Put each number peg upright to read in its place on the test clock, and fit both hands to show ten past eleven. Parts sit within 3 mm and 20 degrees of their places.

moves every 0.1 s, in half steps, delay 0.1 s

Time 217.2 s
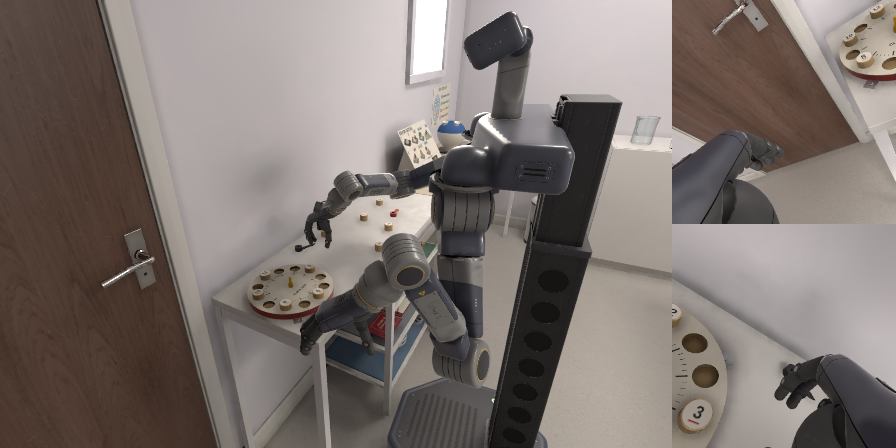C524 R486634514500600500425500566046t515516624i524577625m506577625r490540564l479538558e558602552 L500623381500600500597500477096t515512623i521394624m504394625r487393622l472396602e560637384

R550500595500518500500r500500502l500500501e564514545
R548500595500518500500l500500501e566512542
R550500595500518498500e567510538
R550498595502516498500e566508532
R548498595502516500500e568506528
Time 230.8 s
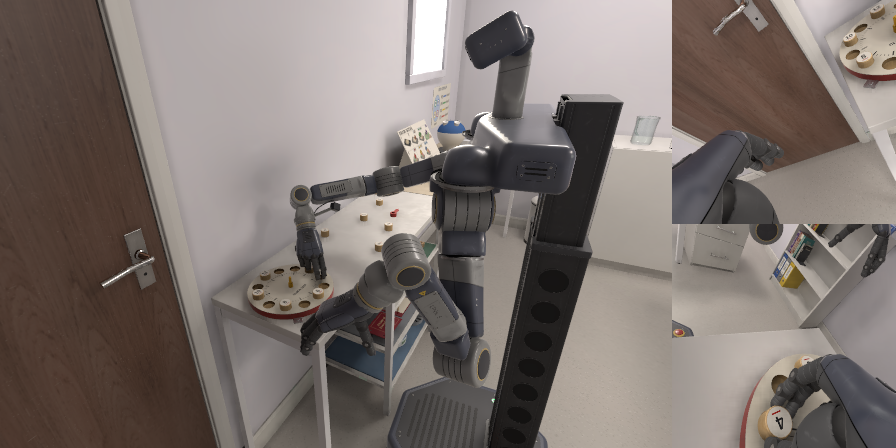C524 R484647483509600500516499401023t514526624i525564625m506564625r490543556l478542551e542594535 L500623380500600500597500477096t515512623i521394624m504394625r487393622l472396602e561637385

R502524504
R502500502t504533487i497484495m499486494
hold
hold
hold
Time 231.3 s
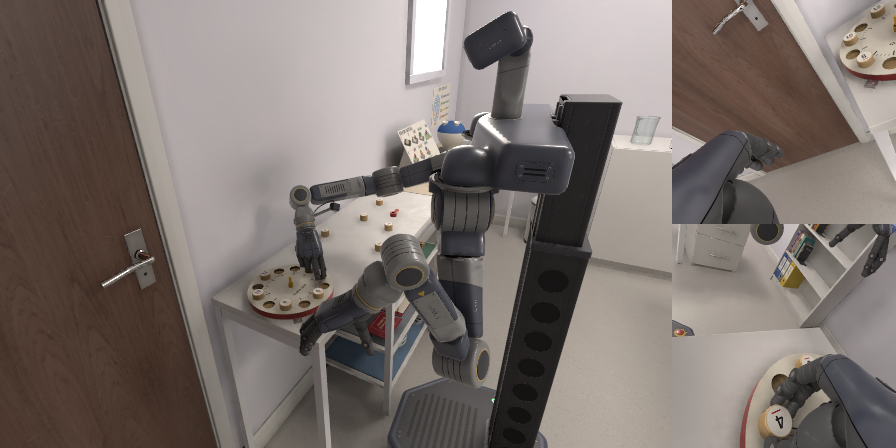C524 R484647483509600500517499401023t515527624i525565625m506564625r490543556l478542551e542594535 L499623380500600500597500477096t515512623i521394624m504394625r487393622l472396602e561637384

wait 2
R504498502t502520494i497489497m500491496
R504496502t500504499i500498499m500498499
Rt500499500i500501500m500501500
R502492502t500498500i501502500m500503500
R504480502500500504500t500497500i500503500m500504500
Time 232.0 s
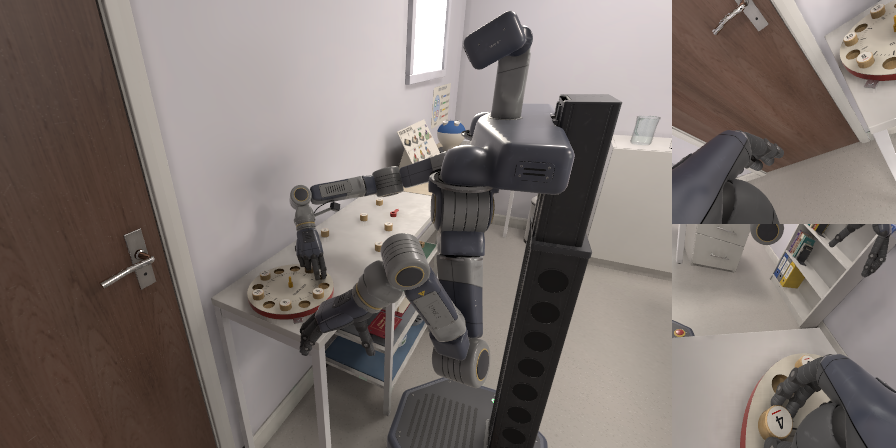C524 R484647483509600500516499401026t514525624i525566625m506565625r490543556l478542551e542594536 L500623380500600500597500477096t515512623i521394624m504394625r487393622l472396602e561637384

R506466501501502508500t501494500i500506500m500506500r500499501l500499501
R513454508499502510500t501491500i499510500m500510500r500499502l500500503
R523448521499504508500t501493500i499508500r500498506l501498505
R545456541499510506500t500496500m501506500r500499504l500499503e547502569
R568472560501516506500t500499500i499501500r500497504l501498505
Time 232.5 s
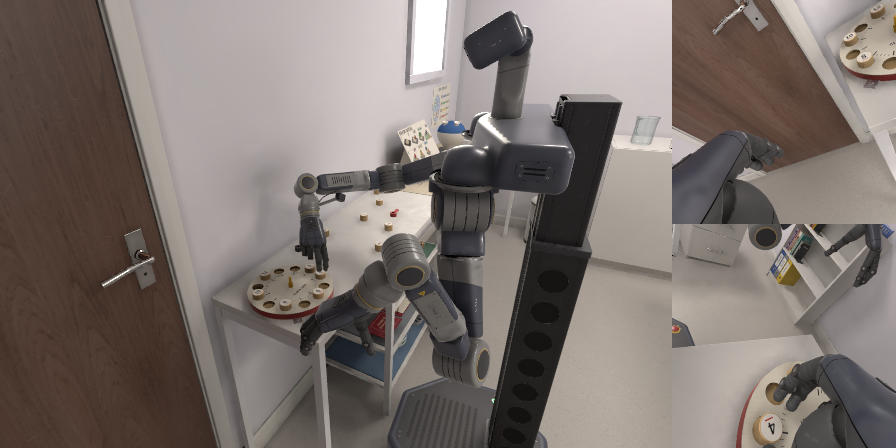C524 R486637485503600500515500401044t515517624i525576626m506575625r490542558l478541554e546593543 L500623380500600500597500477096t515512623i521394624m504394625r487393622l472396602e561637384

R577486569500518504500r500499505
R579494571500518500500t500501500l501499504
R577498569500518498500e591526555
R577500569500518498500e595522549
R577500569500516500500r500500501e597522539
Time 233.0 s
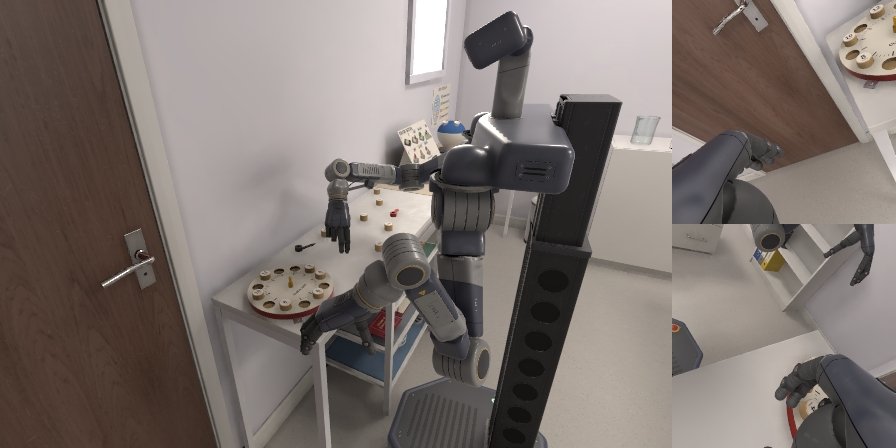C524 R508633505500600500496500400046t515516624i524577625m506577625r490540565l479539559e574601565 L500623380500600500597500477096t515512623i521394624m504394625r487393622l472396602e561637384

R577500571500516500500e600522528
R577500571500518498500e601520520
R575504570500518498500e600518512
R568514562500516500500
R557524552500514500500
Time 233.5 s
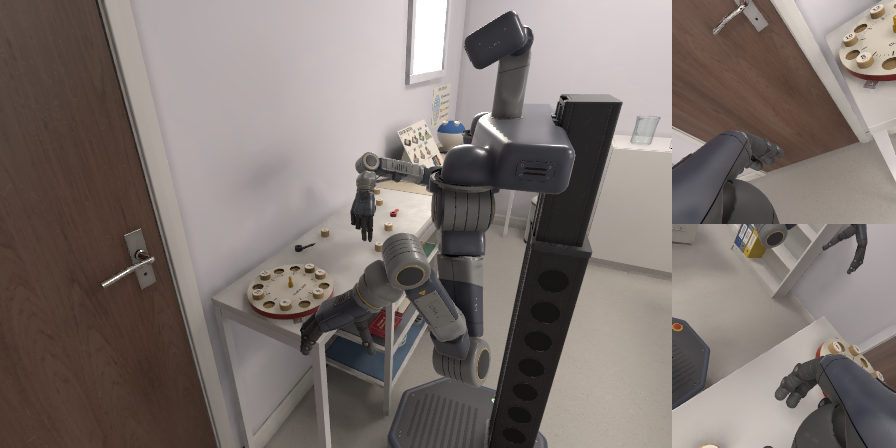C524 R528634524500600500479500402046t515516624i524577625m506577625r490540566l479539560e602607570 L500623381500600500597500477096t515512623i521394624m504394625r487393622l472396602e561637384

R538530534500508498500
R520530520502504498500
R509520507
hold
hold
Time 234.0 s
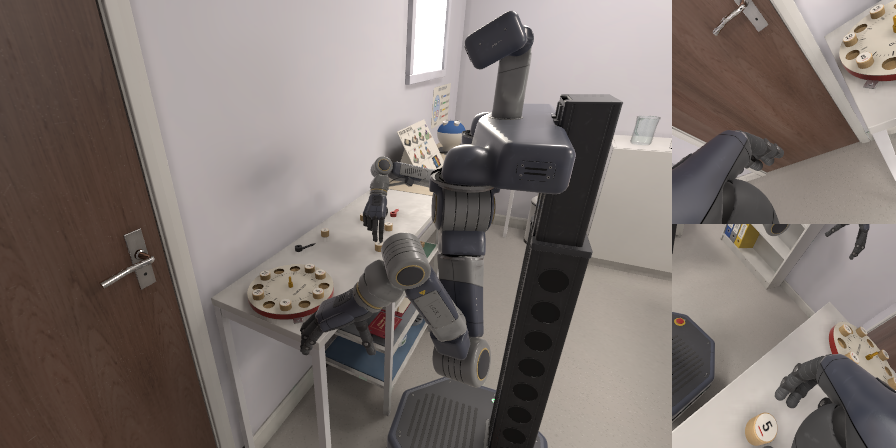C524 R535641531500600500474500404046t515516624i524577625m506577625r490540566l479539560e611611567 L500623381500600500597500477096t515512623i521394624m504394625r487393622l472396602e561637384

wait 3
R500500500
hold
hold
R502500498
hold
R502502498t500504500i500496500m500497500
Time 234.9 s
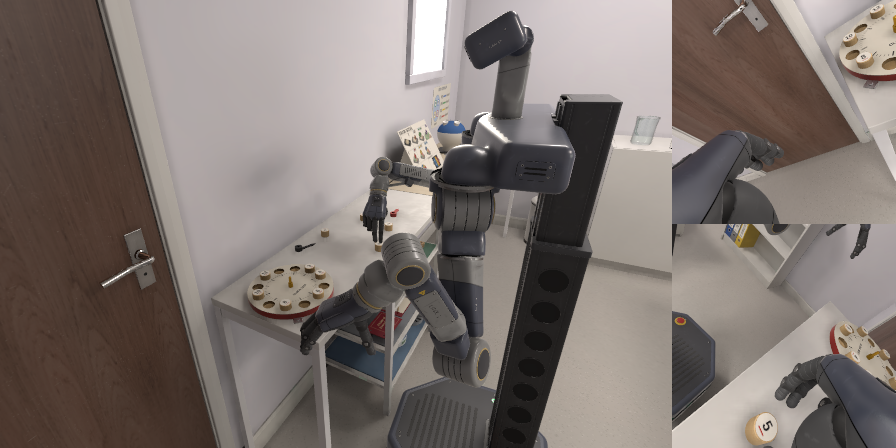C524 R535641531500600500474500404046t515516624i524577625m506577625r490540566l479539560e610611567 L500623381500600500597500477096t515512623i521394624m504394625r487393622l472396602e561637384

R502514498t500505500i500495500m500496500
R500528498i500495500m500496500
R500534498t500504500i500495500m500496500
R500530498t500503500i500495500m500496500e507508493
R502518498t500503500i500495500m500496500e506502497
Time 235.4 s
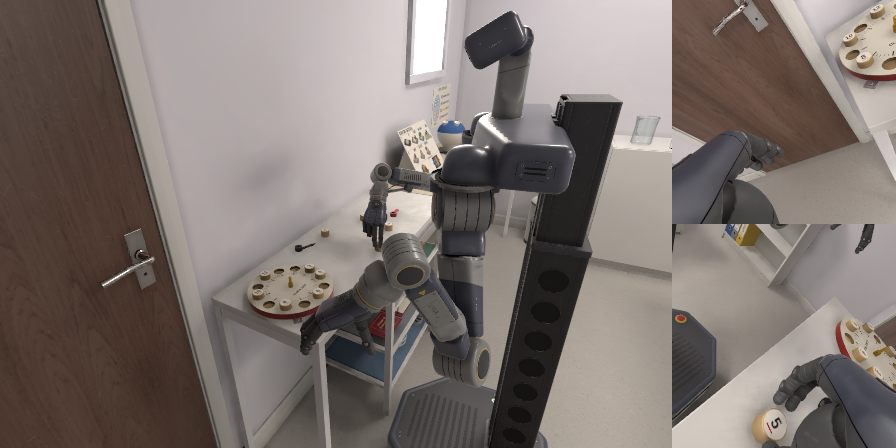C524 R535647530500600500474500404035t515522624i524571626m506572625r490540566l479539560e611613565 L500623381500600500597500477096t515512623i521394624m504394625r487393622l472396602e561637384

R502508500t500503500i500495500m500496500
Rt500503500i500495500m500496500
Rt500504500i500494500m500496500
Rt500499500i500500499m500496500
R502496500t500501500i500498499m500501500
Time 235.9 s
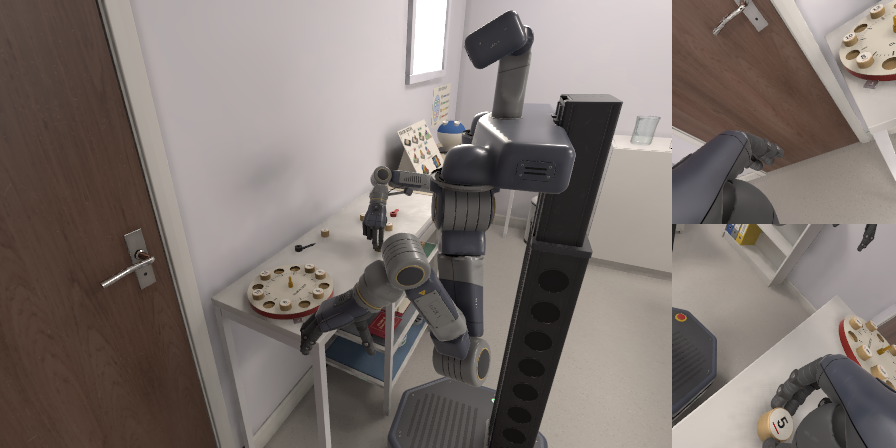C524 R535649530500600500474500404027t515524624i524565626m506567625r490540566l479539560e612614565 L500623381500600500597500477096t515512623i521394624m504394625r487393622l472396602e561637385

R502486500t501514497i499492498m500496498r500500499l500500499
R502472498t502527492i498486496m499490496r500500497l500500497
R499454494498502500500m499489496l501500497
R493444489498506500500t503525492i497486496m499488496r500500497
R479446472500516500500r500500497l501501497
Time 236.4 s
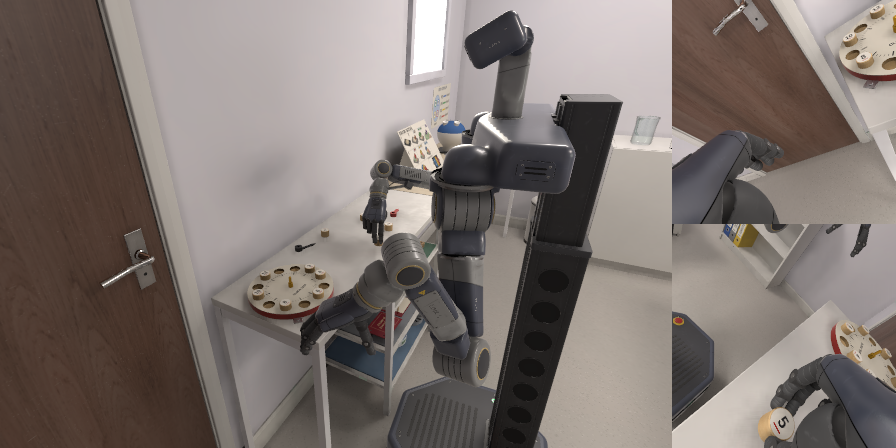C524 R534641530500600500472500404024t514526624i524564625m506566625r490540563l479539557e611612566 L500623381500600500597500477096t515512623i521394624m504394625r487393622l472396602e561637385

R466454454500528500500e469488510
R457470443500534500500i498486495r500500497e464492506
R454484439500536500500r500500497l500500498
R454494439500538502500t504528490i498484494m500487495l500500498
R454498439500538502500t505532488i497483494m500486494r500501498l500500498
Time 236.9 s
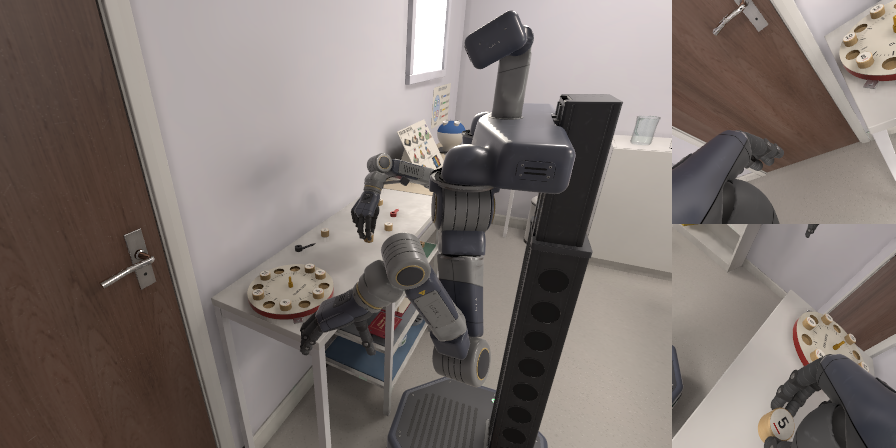C524 R524633516501600500447500415023t514526624i524564626m505566625r491540559l479540554e601609568 L500623381500600500597500477096t515512623i521394624m504394625r487393622l472396602e561637385

R454498437500536500500t505534486i497482493m500485493l500501498
R452498437500536500500r499501499
R452500439500538502500r499501499e438498483
R454500439498538502500i497481493l500501499e437498479
R456498439498538502500
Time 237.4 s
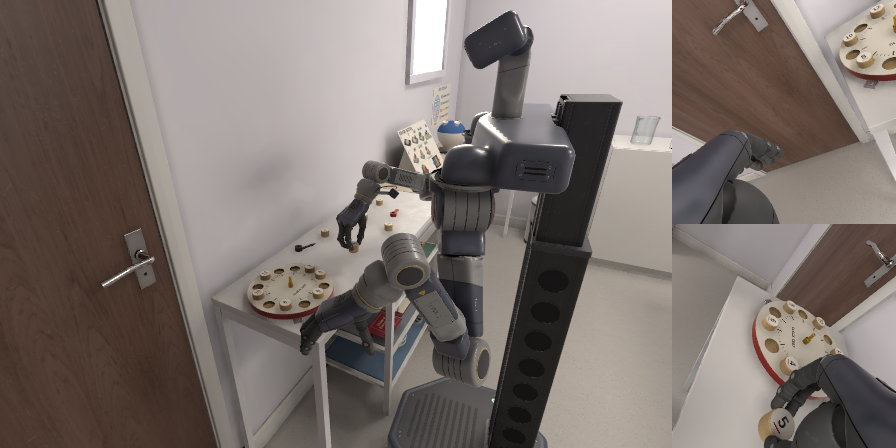C524 R510633499500600500421501439023t515527624i524564626m506566625r490541557l479541551e586610564 L500623381500600500597500477096t515512623i521394624m504394625r487393622l472396602e561637385

R454498439500538500500r500501499
R454500439500538500500
R454500439500538502500t504530489i498483494m500486494r500501499
R454504439500538502500t504527491i498484495m500488495r500501499
R455508441500536500500t504529490m500487495e432488440
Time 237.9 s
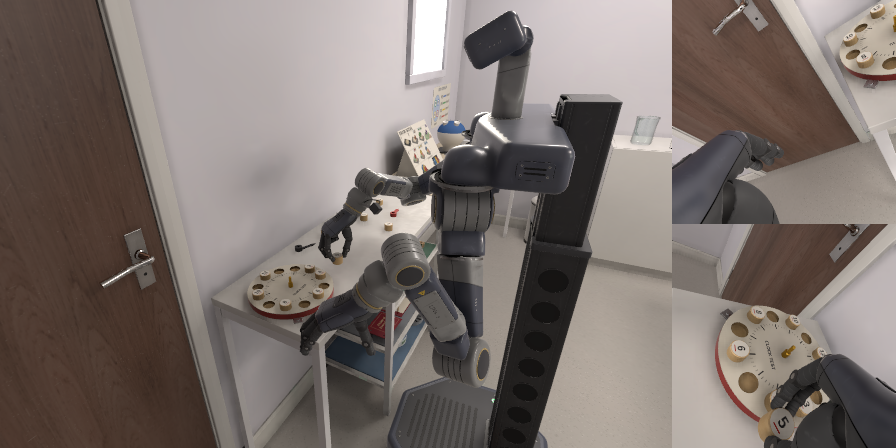C524 R497633482500600500405500470023t515527624i524564626m506566625r490542556l478542551e565609553 L500623380500600500597500477096t515512623i521394624m504394625r487393622l472396602e561637384

R459518446500534500500t504532488i496482494m500485494e445490442
R466528454500528502500t504534486i496481492e459500446
R481536472498518502500t504531488i497483493m499486494e484510466
R495536491t504532488i497482493m499485494
R502524500t505534486i497481493m499484493
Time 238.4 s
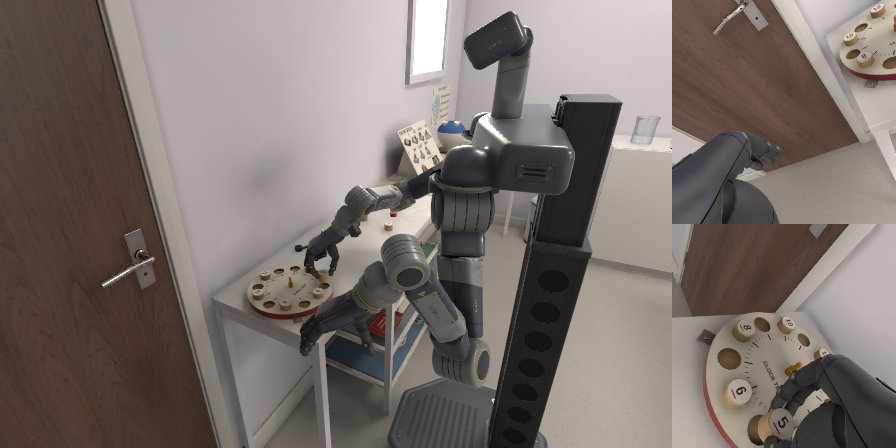C524 R488640471500600500400500494023t515526624i524564625m506566625r490543556l478542551e553609539 L500623380500600500597500477096t515512623i521394624m504394625r487393622l472396602e561637384

hold
hold
hold
R500500500498502500500
R500504502494506501500
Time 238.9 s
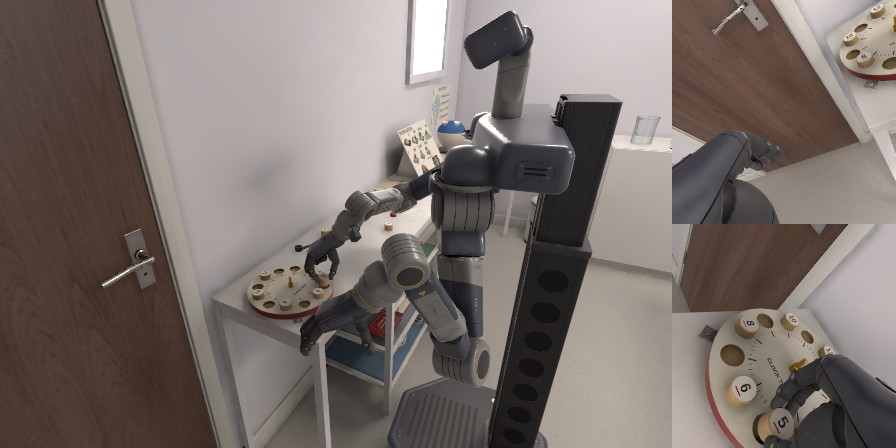C524 R488642471500600500400500494023t515527624i524564626m506566625r490543556l478542551e554610538 L500623380500600500597500477096t515512623i521394624m504394625r487393622l472396602e561637384

R500508502492506501500
R500508502
R502508502498502500500
R502510500
R502512502
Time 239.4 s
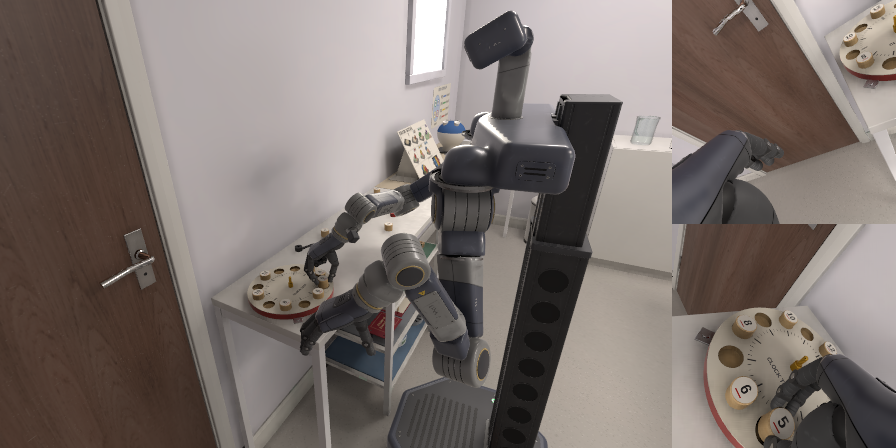C524 R487644471499600495400499498023t515527624i524564626m506565625r490543556l478542551e555612538 L500623380500600500597500477096t515512623i521394624m504394625r487393622l472396602e561637384

R502516502
R502518502502500498500
R502520502m500486494
R502522504
R502524504
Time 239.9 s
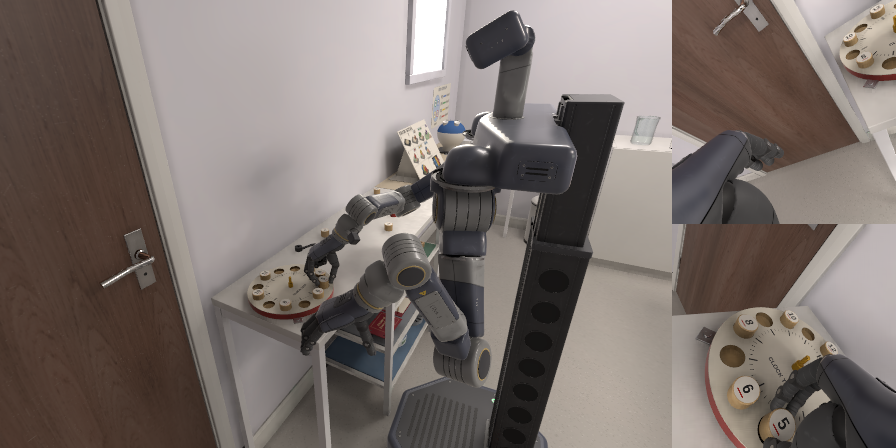C524 R487646470499600495400499498023t516526624i524562625m506565624r490543556l478542551e556613538 L500623380499600500597500477096t515512623i521394624m504394625r487393622l472396602e561637385

R502514504t501533486i498487495m500484494
R504506500t501513495i499491497m500495500
R504506500t502515493i498488496m500495500
R504506500t499490506i501503503m500505506r500498510l501497509
Rt499492506i501502503m500504506
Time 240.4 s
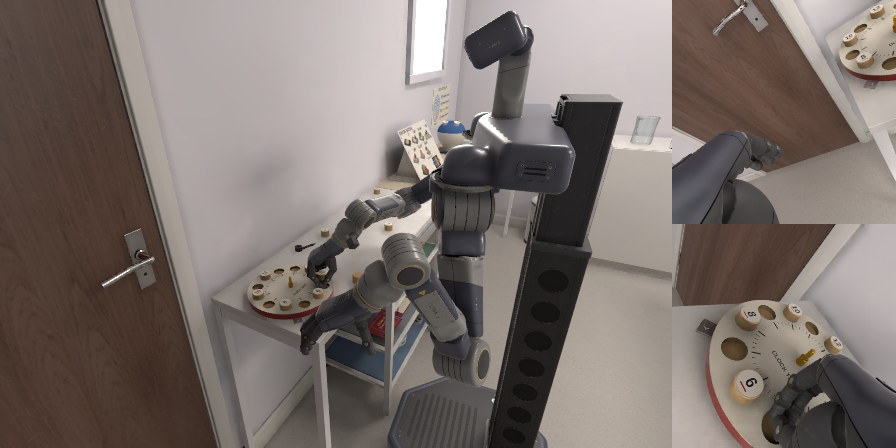C524 R487649471499600496400499498000t516546619i523552623m506551620r490543556l478542551e557614538 L500623381500600500597500477096t515512623i521394624m504394625r487393622l472396602e561637384

Rt499494505i501501502m500503505
R500500500500500500500t499501502i501499501m501502504
Rt500505500i501498501m501500503
Rt501512496i499497499m500499499l500501499
Rt503525489i497490496m499492496r500500497l500500498
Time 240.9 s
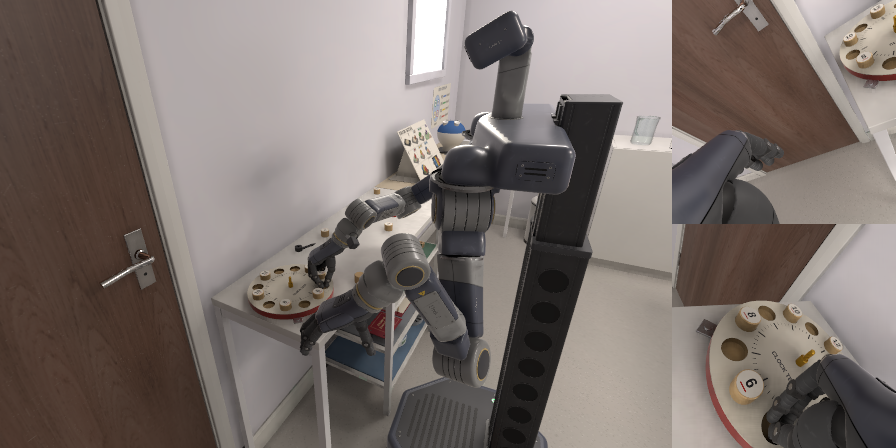C524 R487648471499600496400499498000t515540625i523550625m506550624r490541566l479539560e557614538 L500623380500600500597500477096t515512623i521394624m504394625r487393622l472396602e561637384

Rt505536481i495484492m498486492l501500497
R502494502t505532483i496485493m499487493r500500498l501500498
R502478502t502513493i499499498m500501498l501500500
R506458501500500498500t500484500i500519501m500521502r500500502l500500501
R521440508500502498500t499469502i500527502m500526503l500500502
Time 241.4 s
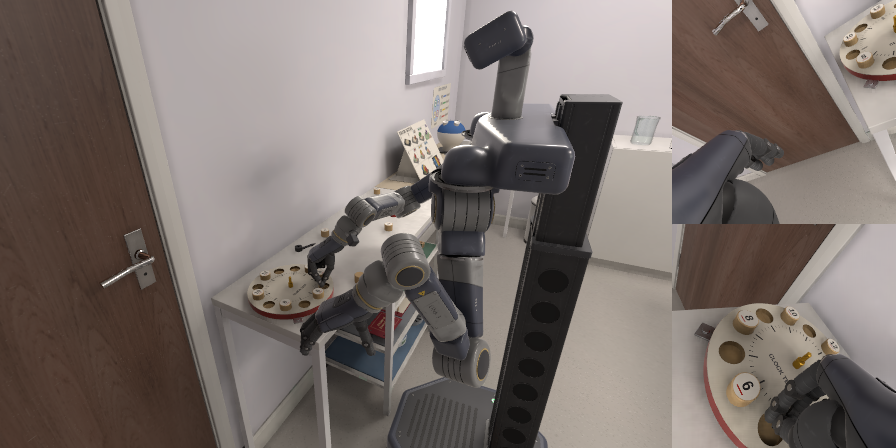C524 R487646471500600496400499498000t516548622i525551625m505550623r490541563l479539557e556614538 L500623380500600500597500477096t515512623i521394624m504394625r487393622l472396602e561637384

R540436517500506500500t499466503i501526501m500522503r500500502
R568454528502512500500i500517500m500516501r500500502e515498524
R589474536504514500500t500490500i499507499l500500501e530510529
R591492537504514500500t500497500e539520525
R580502533504512500500
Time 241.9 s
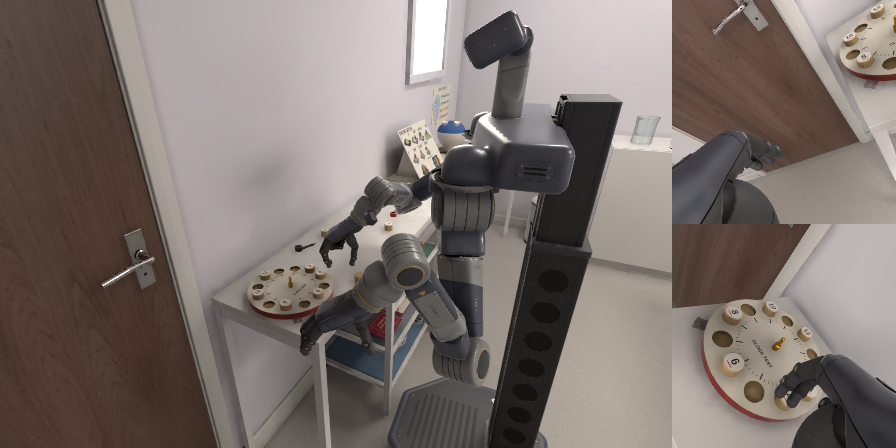C524 R503634477499600497400499507051t515514624i525580626m506579626r490540566l479539559e559612543 L500623380500600500597500477096t515512623i521394624m504394625r487393622l472396602e561637385

R561506525504508498500t500501500m500500499
R542508517504506498500i499499500
R523506507
hold
hold
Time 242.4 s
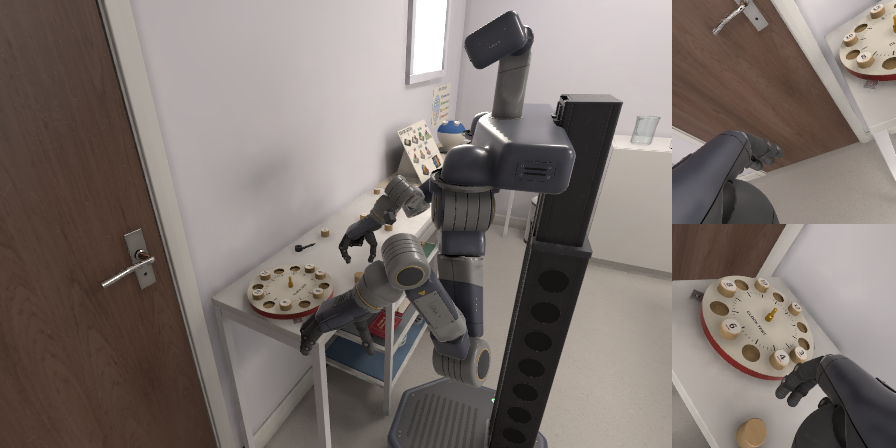C524 R515635482500600499401500513050t515514624i524579626m506580625r490540566l479539560e567617546 L500623380500600500597500477096t515512623i521394624m504394625r487393622l472396602e561637384

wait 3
R502500502
hold
R502500502
hold
hold
Ri500501500
Rt500496501i499506501m500493497
Rt500487501i496515501m499475485
Rt500479500i494521499m500466465
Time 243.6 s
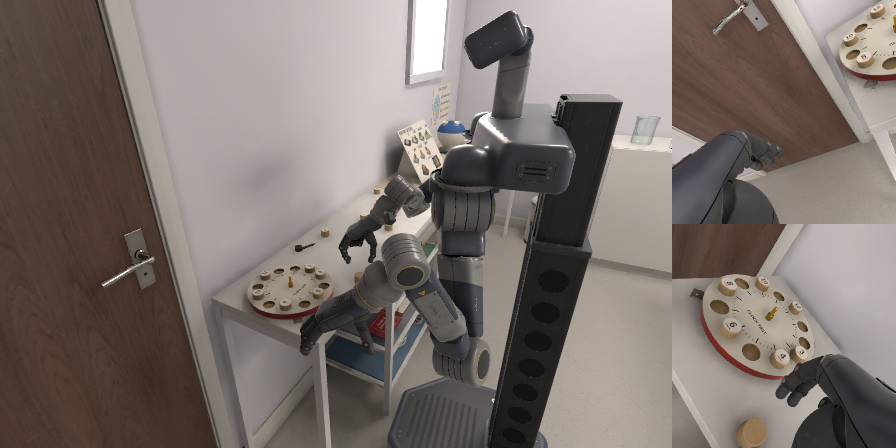C524 R515635482500600500401500513051t515514624i523581626m506578624r490540566l479539560e567617546 L500623380500600500597500477096t515512623i521394624m504394625r487393622l472396602e561637384

Rt500478498i494520497m500473457
Ri495513497m501488466
Rm501497486
Rm501499494
Rm500500497
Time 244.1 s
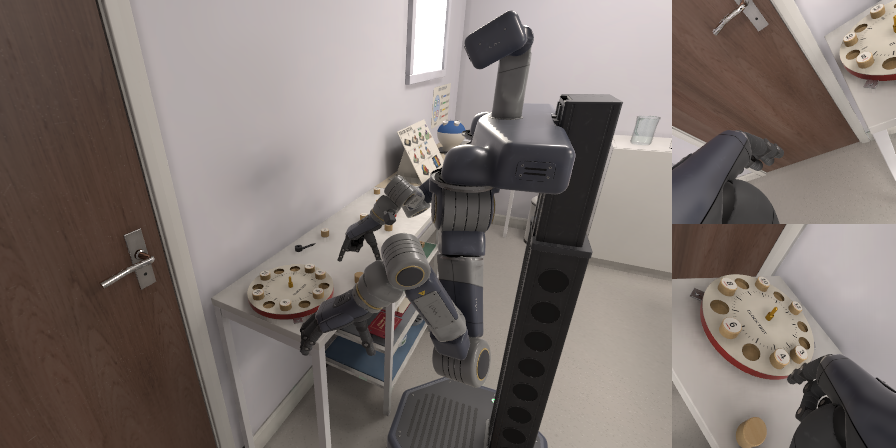C524 R515635482500600499401500513071t515489623i516606624m506544577r490540566l479539560e567617546 L500623380500600500597500477096t515512623i521394624m504394625r487393622l472396602e561637384

R502496502t500510501i500494502m500500497
R502492502t500516501i500488502
R502490500504500500500t500515501
R502494496518500498500t500512500i500488500
R501498494528500497500t500512500i500490500
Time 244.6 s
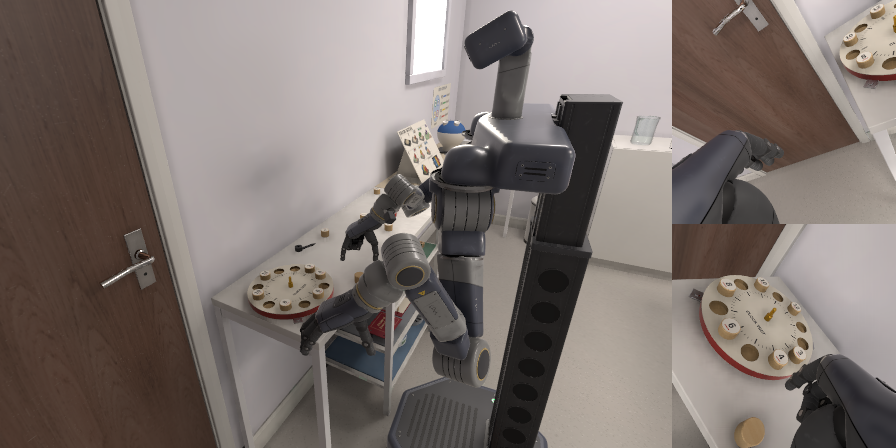C524 R515634483501600502401500513050t515503624i515594626m506543574r490540566l479539560e563615544 L500623380500600500597500477096t515512623i521394624m504394625r487393622l472396602e561637384

R501498494532500496500t500507500i500489500
R501500494534500496500t500506500i500490500
R503500492534498496500t500505500i500496500r500500499e442452471
R503500492532498496500t500499500r500499500e427408483
R502500496532498496500t500504499i500494499r500500499e423380479
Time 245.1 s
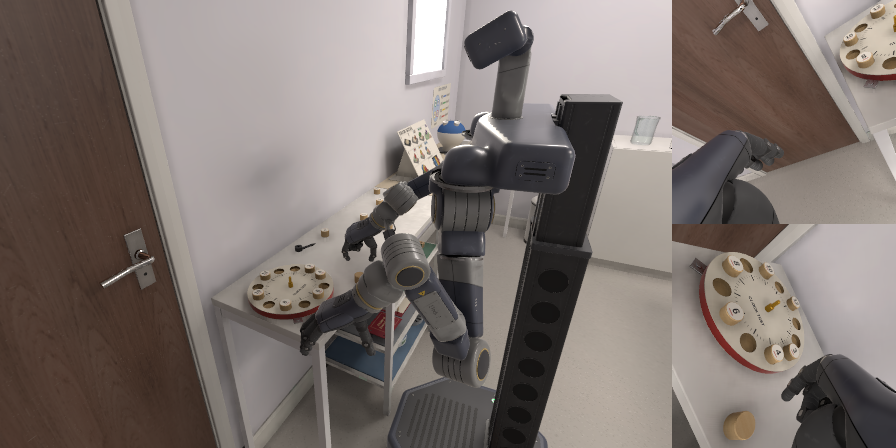C524 R515634482504595530401500512034t515513624i515581626m506543574r490540566l479539560e551607537 L500623380500600500597500477096t515512623i521394624m504394625r487393622l472396602e561637384

R502502498532500496500t501516498i501480497m500500497r500500498l500501498e435386463
R502502496532500496500t500501500i500498500m500500499r499500500l500501500e449402446
R501500494532500496500i500505501m500500501r500500501e460416436
R502500496532500496500m500500502l500500501e470428433
R503502496532498496500e478436432
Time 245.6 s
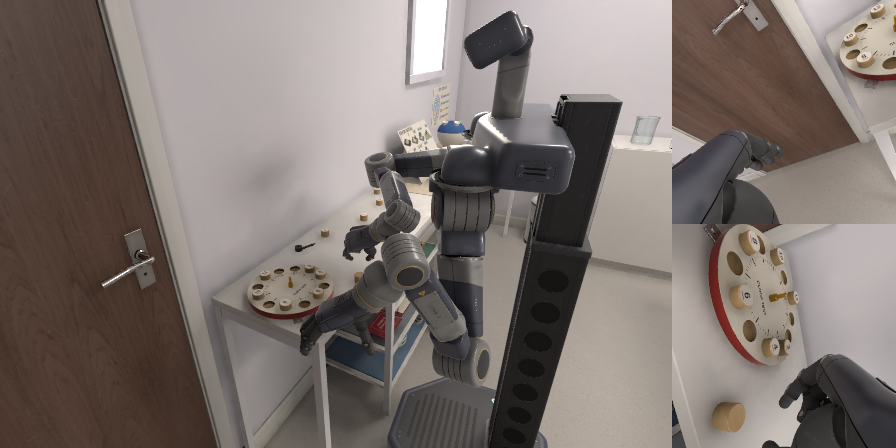C524 R515634481507581558401500512025t515519624i515575625m506543573r490540566l479540559e534579526 L500623380500600500597500477096t515512623i521394624m504394625r487393622l472396602e561637385

R503502496532498496500e485448427
R502508496528500497500e492464431
R502524498516500498500e496480452
R502538500e498494470
R502544502e499498476
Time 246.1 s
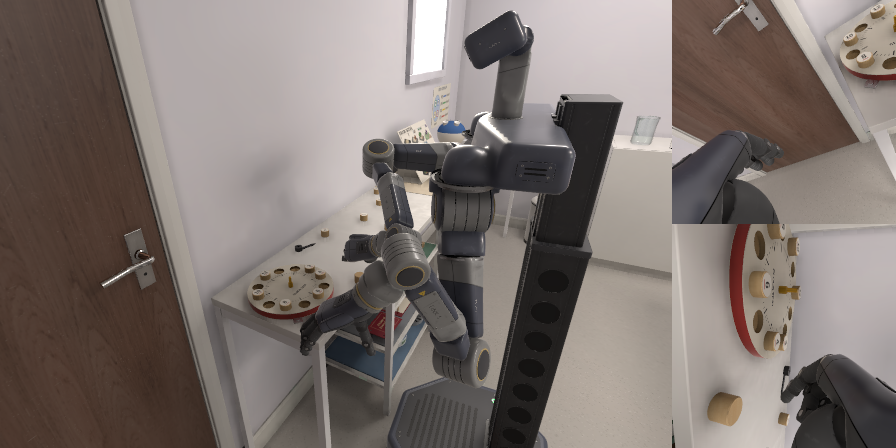C524 R515636481508564576401500511031t515515624i515579626m506543574r490540566l478540559e531567508 L500623380500600500597500477096t515512623i521394624m504394625r487393622l472396602e561637384

R502540502e499500478
R502522500e501500488
hold
hold
R504512502t500503500i499498500
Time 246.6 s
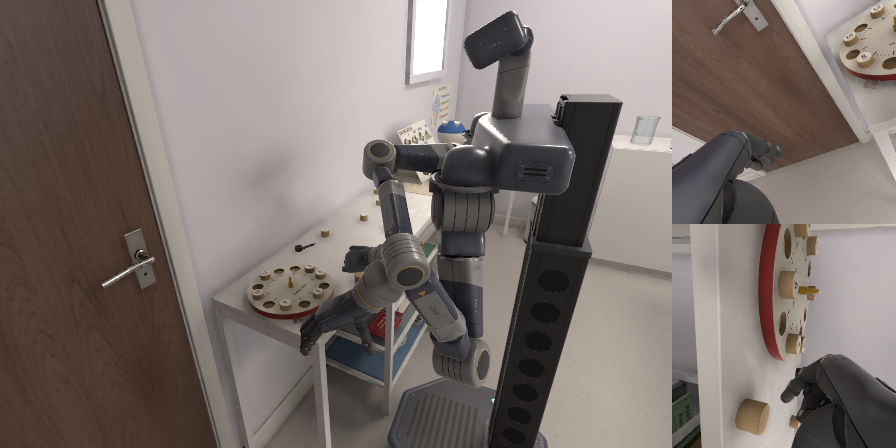C524 R514644481508564576401500511031t515515624i515579626m506543574r490540566l479540559e531567503 L500623380500600500597500477096t515512623i521394624m504394625r487393622l472396602e561637384

R504524502t500506500i499495500
R502530500i500495500
R502528500t500505500i500493500
R502518502t500504500i500493500
R502508502t500504500i500493500
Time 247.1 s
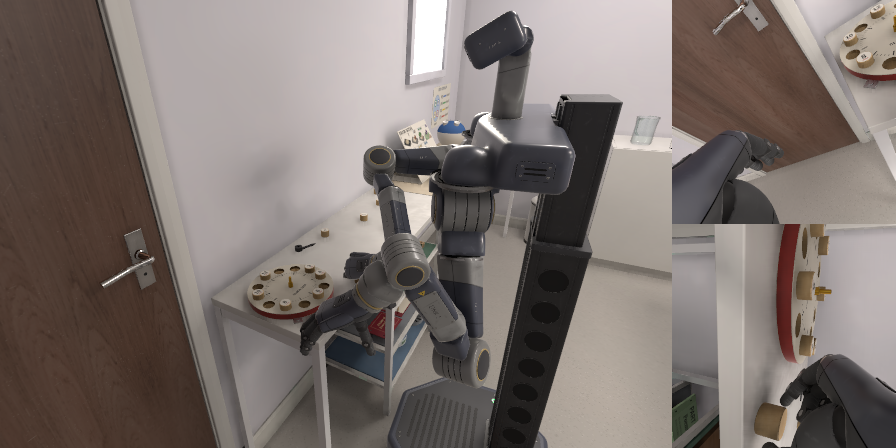C524 R515650481508564576401500511023t515520624i515574626m506543574r490540566l479540559e531571502 L500623380500600500597500477096t515512623i521394624m504394625r487393622l472396602e561637384

Rt500504500i500493500
Rt500504500i500493500
Rt500501500i500496499
Rt501506499i501492498m500500499r500500499l500500499
Rt501512497i502488496m500500497r500500497l500500497
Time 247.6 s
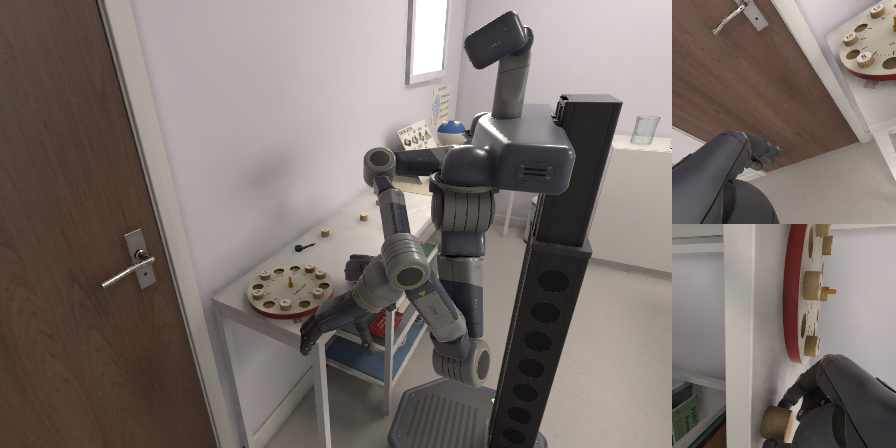C524 R515651481508564576401500511017t515523625i515567626m506543574r490540566l479540559e531572502 L500623380500600500597500477096t515512623i521394624m504394625r487393622l472396602e561637384

R502496502t501516496i502486496l501500497
R502480502m500500497r500500497
R502462500t501516496i502485496m500500497r500500497l501501498e498470504
R502454500m500500497l500500498
R502454502498500500500m500500497r500500497l500500498
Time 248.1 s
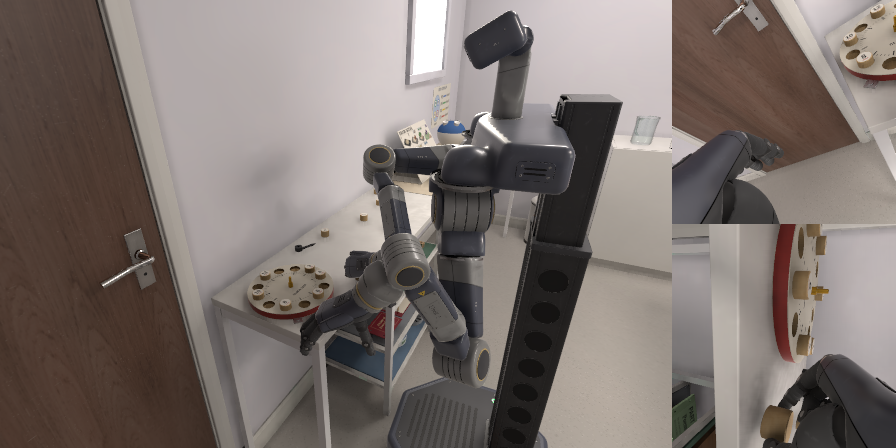C524 R515647481508564576401500511015t515524624i515566626m506544571r490540562l479540556e531569503 L500623380500600500597500477096t515512623i521394624m504394625r487393622l472396602e561637385

R504466503486500502500m500500497r500500497l500500498
R502476504474500503500
R502480504468500504500m500500497r500501497l500501498
R502482504466500504500e508476564
R503484506468502504500m500500497l500501498e511478559
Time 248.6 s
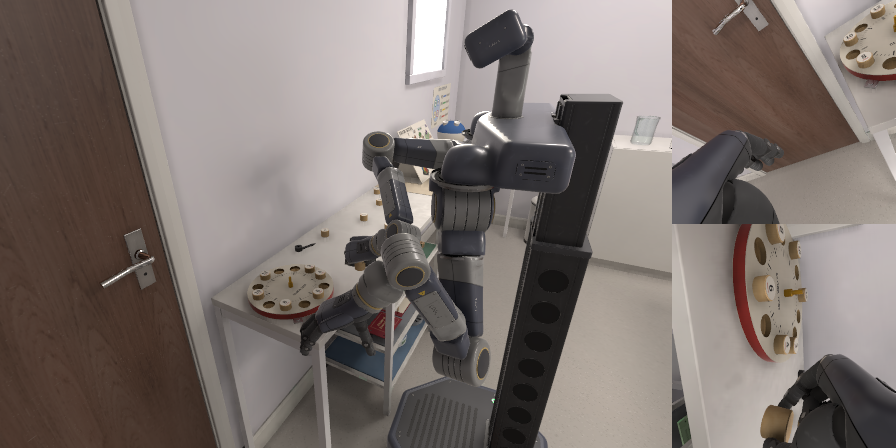C524 R515639481507576565401500511015t515525624i515566626m507544566r490540559l479540553e531562513 L500623380500600500597500477096t515512623i521394624m504394625r487393622l472396602e561637385

R503484506468502504500e514482565
R502484504468500504500m500501498r499501499l500501499e518488566
R503484506466500504500e522490568 Le500500498
R503486508466500502500
R501484506468500504500r500502499
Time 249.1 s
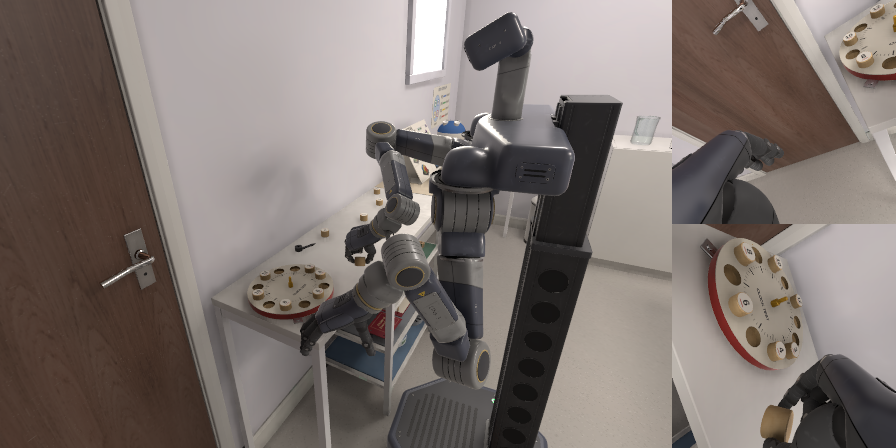C524 R515635481504594535401500511015t515525624i515566626m507545563r490542556l478542551e537557535 L500623380500600500597500477096t515512623i521394624m504394625r487393622l472396602e561637384

R503486506468500504500
R503484506468500504500
R505486505468500504500e540504566
R501486512468500504500e548504565 Le498500500
R495492541480500502500e559498571
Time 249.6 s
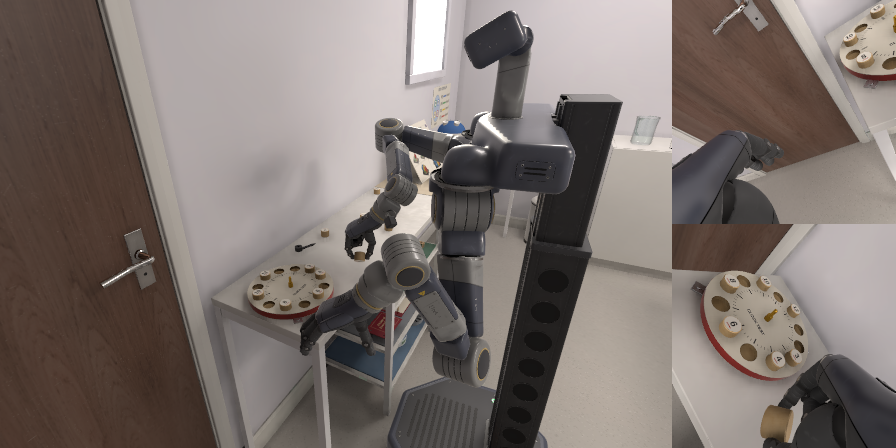C524 R515632481501600509401500511015t515525624i515566626m507545563r490543556l478542551e545558549 L500623380500600500597500477096t515512623i521394624m504394625r487393622l472396602e561637385

R488496570e567490571
R486496584e570484560
R486498586e573484556
R486498586e574486549
R486498584e569486538
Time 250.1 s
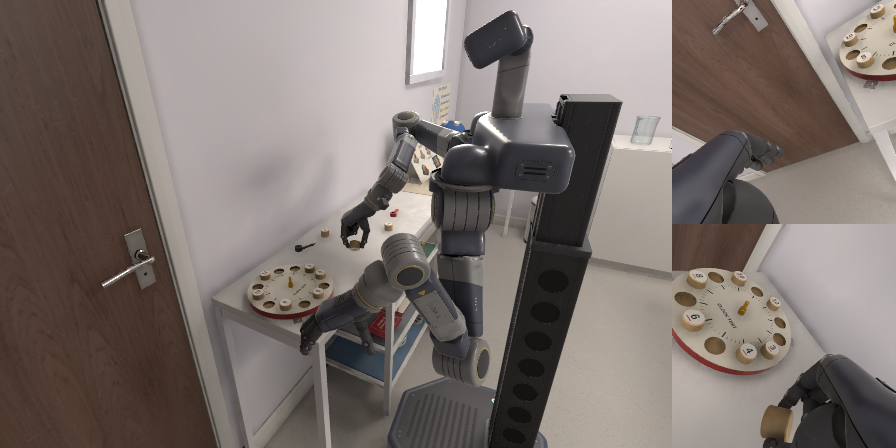C524 R511631499500600500401500511015t515525624i515566626m507545563r490543556l478542551e563556567 L500623380500600500597500477096t515512623i521394624m504394625r487393622l472396602e561637385

R484496585e569484534
R484496585e564486527
R484498585e559486521
R485500578498500502500e552488516
R492510551488500501500
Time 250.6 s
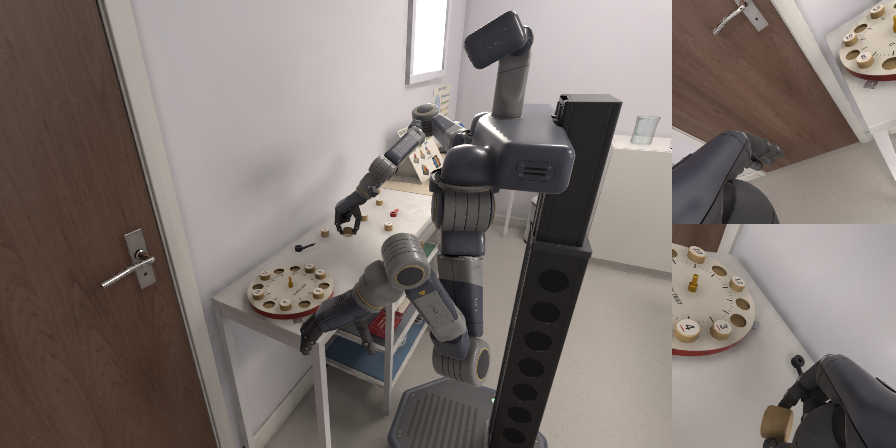C524 R506630522500600500401500511015t515525624i515566626m507545563r490543556l478542551e581552576 L500623381500600500597500477096t515512623i521394624m504394625r487393622l472396602e561637384

R498520520476500503500
R502526504470500504500
R502528504470500504500
R502528504470500504500
R502526504468500504500
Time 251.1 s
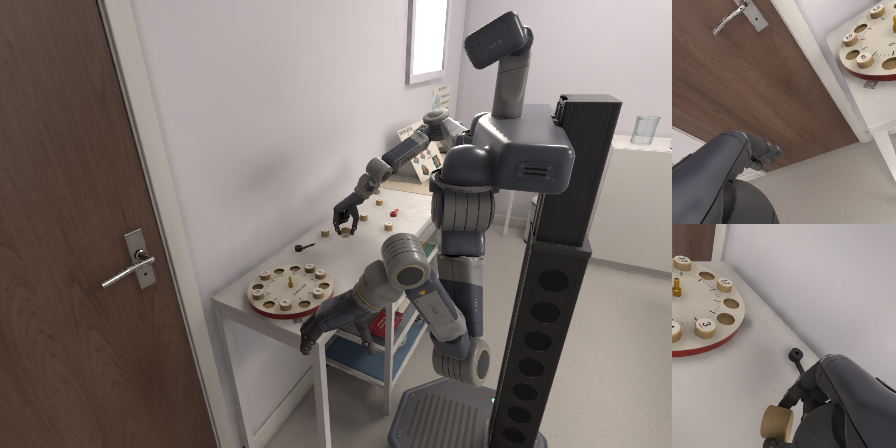C524 R505636528498598479401500511015t515525624i515566626m507545563r490543556l478542551e592558580 L500623381500600500597500477096t515512623i521394624m504394625r487393622l472396602e560637384

R502528504468500504500e523528505
R502528504470502504500e521536504
R503528506472502503500
R503528506470500506500
R502528504470500506500
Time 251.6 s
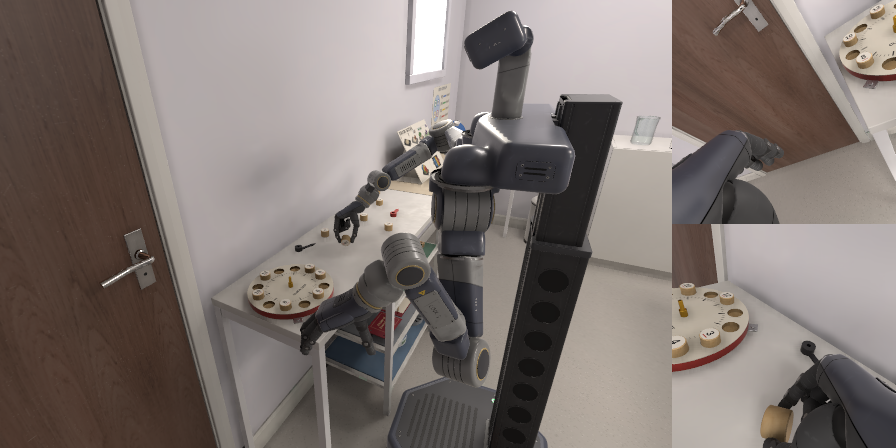C524 R505643529495588452401501512015t515525624i515566626m507545563r490543556l478542551e600570581 L500623381500600500597500477096t515512623i521394624m504394625r487393622l472396602e561637384

R502526502472500503500
R502516500482498502500
hold
hold
hold
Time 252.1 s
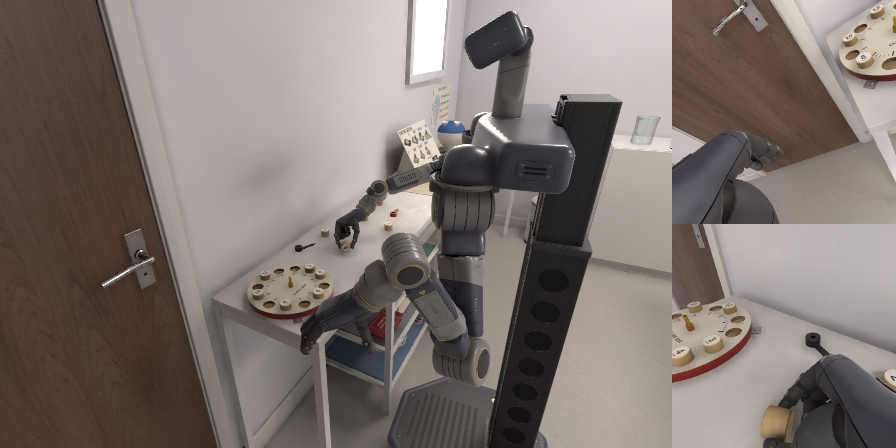C524 R505648529493576436401500511015t515525624i515566626m507545563r490543556l478542551e608592577 L500623381500600500597500477096t515512623i521394624m504394625r487393622l472396602e561637384

hold
hold
R502498498
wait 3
R502502498
R502506498
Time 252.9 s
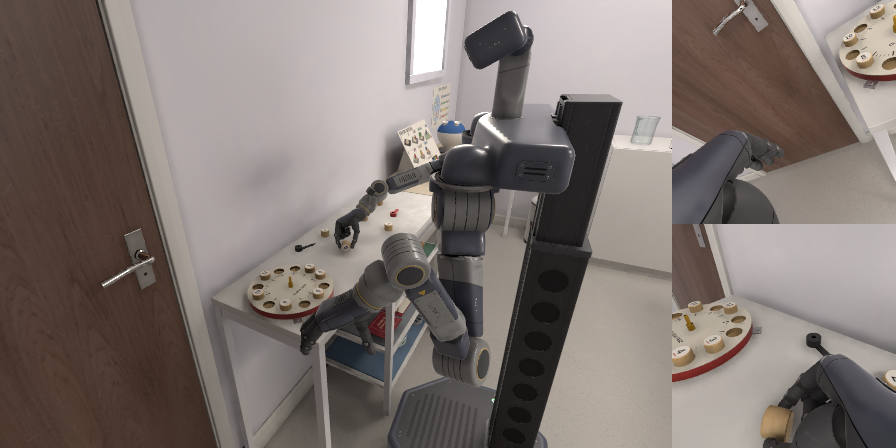C524 R505648528493577436401500511015t515525624i515566626m507545563r490543556l478542551e608591577 L500623381500600500597500477096t515512623i521394624m504394625r487393622l472396602e561637384

R502508500
R502508500
R502508500
R502508500e494498501
Re494496501
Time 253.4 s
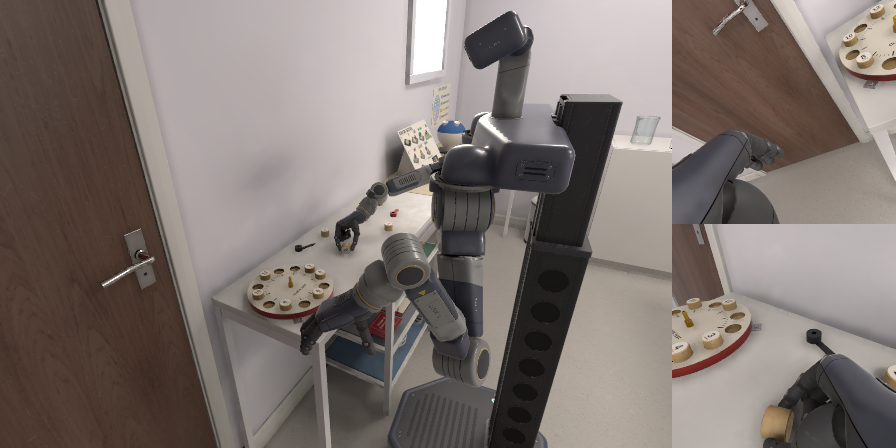C524 R505651528493577436401500511015t515525624i515566626m507545563r490543556l478542551e608593577 L500623381500600500597500477096t515512623i521394624m504394625r487393622l472396602e561637384

R500500498
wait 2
R502500500
Rt500508498i501492498
R502498500t499500500i500499500
Rt500498500i500502500
